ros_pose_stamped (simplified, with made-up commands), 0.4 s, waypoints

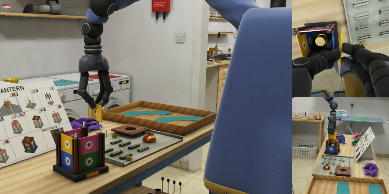R 648 62 238, -1 -4 -100, -29 -96 4, 0, tips 0 -10 176, 15 10 178, -15 10 178. Camera -242 975 506, 58 -79 -19, -80 -59 2
pose: {position: {x: 0.6484, y: 0.0617, z: 0.2382}, orientation: {x: 0.989, y: -0.148, z: -0.002, w: 0.021}}
gripper: {position: 0.0000}
thumb: {thumb_x: 0.0000, thumb_y: -0.0104, thumb_z: 0.1760}
index: {index_x: 0.0152, index_y: 0.0095, index_z: 0.1780}
middle: {middle_x: -0.0152, middle_y: 0.0097, middle_z: 0.1777}

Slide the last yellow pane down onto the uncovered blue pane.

pose: {position: {x: 0.6436, y: 0.0857, z: 0.2299}, orientation: {x: 0.997, y: -0.081, z: -0.003, w: 0.020}}
gripper: {position: 0.0002}
thumb: {thumb_x: 0.0000, thumb_y: 0.0038, thumb_z: 0.1696}
index: {index_x: 0.0152, index_y: -0.0009, index_z: 0.1734}
middle: {middle_x: -0.0152, middle_y: -0.0015, middle_z: 0.1727}
